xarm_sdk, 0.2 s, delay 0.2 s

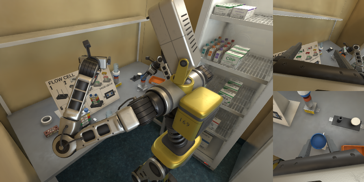R 499 -243 973, 47 33 -82, 58 -82 0, 48. L 425 189 1272, 78 -59 -23, -61 -79 -3, 110. Base. Camera -227 519 1606, 58 -55 -60, -65 -75 6
right.set_servo_cartesian([498.9, -242.5, 972.7, -179.9, -35.2, 35.4])
right.set_gripper_position(374)
left.set_servo_cartesian([425.2, 189.2, 1271.6, -173.6, -76.6, -43.7])
left.set_gripper_position(850)
base.move(0.0, 0.0, 0.0)

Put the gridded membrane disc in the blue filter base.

right.set_servo_cartesian([498.5, -243.1, 980.6, -179.9, -35.3, 35.4])
right.set_gripper_position(575)
left.set_servo_cartesian([424.7, 189.3, 1271.5, -173.5, -76.6, -43.8])
